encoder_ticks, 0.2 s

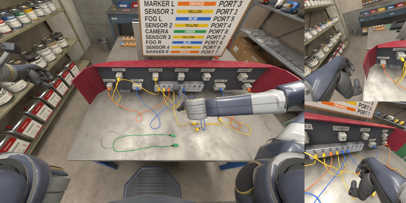R joints 43 98 -113 124 -138 79 -34, 456 -166 945, 26 26 -93, 70 -72 -1, 15, tips 17 26 106, 17 68 108, 6 43 74, -10 40 66, -21 39 59. L joints 84 73 -53 97 -109 85 -142, 473 447 1103, 19 -33 -93, -87 -50 0, 15, tips 18 -26 106, 17 -69 107, 6 -44 74, -10 -41 66, -22 -40 59. Torso joints 580. Base. Head 0 52. Camera 109 2 1434, 61 0 -79, 0 -100 0
2541,3161,766,3458,473,2947,1666,15,17,26,106,17,68,108,6,43,74,-10,40,66,-21,39,59,3007,2883,1448,3151,806,3019,433,15,18,-26,106,17,-69,107,6,-44,74,-10,-41,66,-22,-40,59,580,0,0,2048,2047,2640

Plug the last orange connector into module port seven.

2679,3180,703,3436,388,2720,1527,15,17,26,106,18,68,108,6,43,74,-10,40,66,-21,40,59,3007,2883,1448,3152,806,3020,433,15,18,-26,106,17,-69,108,6,-44,74,-10,-41,66,-21,-40,59,580,0,0,2048,2045,2639
